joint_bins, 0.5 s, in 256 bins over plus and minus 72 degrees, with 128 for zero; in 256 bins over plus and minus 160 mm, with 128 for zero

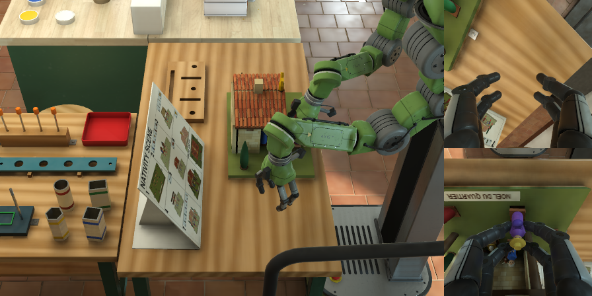R joints -44 -32 38 102 130 114 93, 351 -11 76, 32 1 -95, -3 100 0, 15, tips 18 -16 146, 18 15 145, -18 8 143, -18 -8 143. L joints 14 -24 62 73 57 -145 -12, 430 286 124, 0 0 -100, -57 82 1, 60, tips 19 38 147, 18 -38 147, -18 -38 146, -18 37 146. Torso joints 778. Base. Camera 594 1335 1383, -1 -70 -71, -100 1 1

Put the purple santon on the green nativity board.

128 129 124 126 131 122 131 1 128 128 128 128 128 128 128 128 128 128 128 128 128 128 128 128 128 128 128 121 128 128 128 128 128 128 128 128 128 128 128 128 128 128 128 128
